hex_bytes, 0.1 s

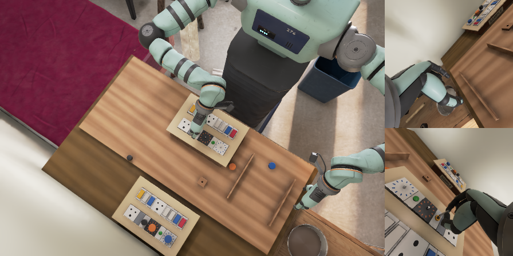R 18 1002 239, -4 100 -6, -54 -8 -84, 0, tips 14 30 90, 16 44 92, 5 38 54. L 353 937 1, -1 100 0, 56 0 83, 36, tips 13 -6 104, 13 -73 105, 5 -37 63. Base. Camera 1107, 0 97 24, 100 0 0

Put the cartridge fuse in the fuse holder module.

7FD7FE805800800800FF68008008008008008008008008008008008008008008008CB800800800800800800800800800800800800
